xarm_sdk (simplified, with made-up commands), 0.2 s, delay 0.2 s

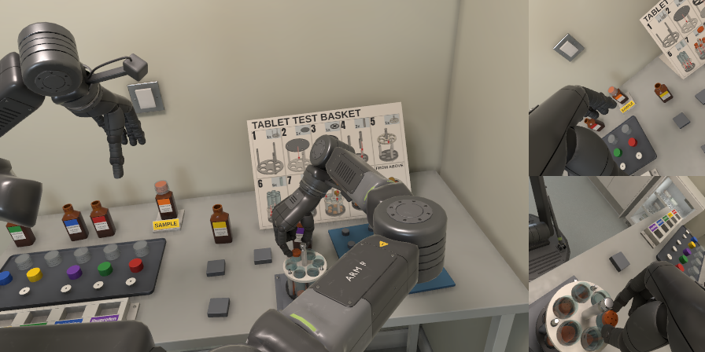R 503 -280 107, 0 0 -100, -39 92 0, 8, tips 15 29 125, 15 61 125, 6 44 70, -10 40 62, -21 40 56. L 438 -12 406, 0 0 -100, -100 0 0, 96, tips 15 12 123, 21 -106 124, 4 -106 125, -13 -107 122, -28 -104 102. Base. Camera -198 -300 721, 85 8 -51, 2 -99 -11
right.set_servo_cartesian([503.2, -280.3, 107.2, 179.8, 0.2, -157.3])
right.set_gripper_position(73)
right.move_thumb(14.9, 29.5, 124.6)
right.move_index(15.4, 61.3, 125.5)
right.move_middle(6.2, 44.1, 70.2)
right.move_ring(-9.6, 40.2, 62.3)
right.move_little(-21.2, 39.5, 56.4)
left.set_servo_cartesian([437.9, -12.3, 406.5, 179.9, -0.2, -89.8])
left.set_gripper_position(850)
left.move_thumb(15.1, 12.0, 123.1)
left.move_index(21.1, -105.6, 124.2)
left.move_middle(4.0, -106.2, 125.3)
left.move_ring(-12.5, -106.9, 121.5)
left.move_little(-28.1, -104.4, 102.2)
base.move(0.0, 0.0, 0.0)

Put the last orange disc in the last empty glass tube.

right.set_servo_cartesian([501.7, -280.5, 100.8, 179.6, 0.0, -157.3])
right.set_gripper_position(0)
right.move_thumb(15.9, 32.3, 124.2)
right.move_index(15.7, 58.6, 124.7)
right.move_middle(6.2, 43.9, 69.9)
right.move_ring(-9.7, 40.3, 62.2)
right.move_little(-20.9, 39.5, 56.3)
left.set_servo_cartesian([437.2, -12.0, 406.8, 180.0, -0.2, -89.8])
